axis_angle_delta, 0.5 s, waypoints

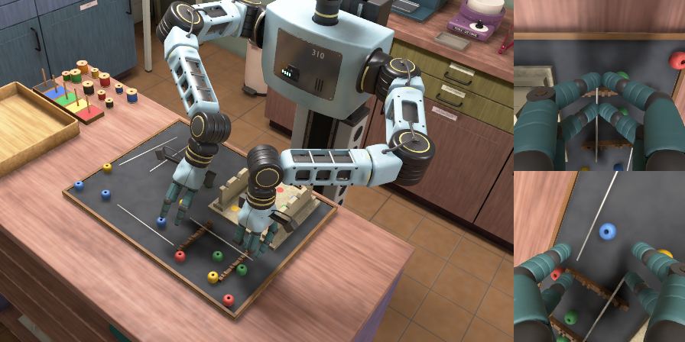R 590 -17 73, 39 -12 -92, -85 -43 -30, 59, tips 18 -35 132, 19 40 132, -19 37 131, -19 -38 132. L 559 189 71, 7 3 -100, 100 0 7, 0, tips 19 10 129, 19 -6 128, -19 -7 128, -19 7 128. Base. Camera 1174 576 949, -62 -41 -67, -61 79 8

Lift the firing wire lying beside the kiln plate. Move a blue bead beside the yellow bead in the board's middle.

right position: 3.3 -11.7 1.1; rotation: -0.50 -0.32 0.80 36.0; gripper: 3.4; thumb: 0.0 1.1 -0.1; index: 0.0 -1.5 -0.1; middle: 0.0 -1.2 -0.1; ring: 0.0 1.2 -0.1
left position: 0.0 -2.4 -1.5; rotation: 0.39 -0.92 0.08 2.0; gripper: 1.1; thumb: 0.0 0.4 0.2; index: 0.0 -0.8 0.4; middle: 0.0 -0.7 0.3; ring: 0.0 0.7 0.3
